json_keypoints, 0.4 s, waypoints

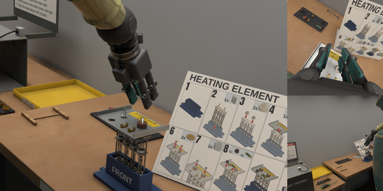R 752 -306 245, 50 23 -83, 42 -91 0, 32. Camera 168 -1254 646, 50 80 -34, 86 -50 9
{"arm": {"points": [691.6, -334.3, 345.4, 741.0, -283.0, 245.4, 762.8, -329.9, 245.5]}}

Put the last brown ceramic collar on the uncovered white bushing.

{"arm": {"points": [745.2, -211.6, 315.0, 779.9, -151.1, 214.0, 812.1, -191.5, 214.1]}}
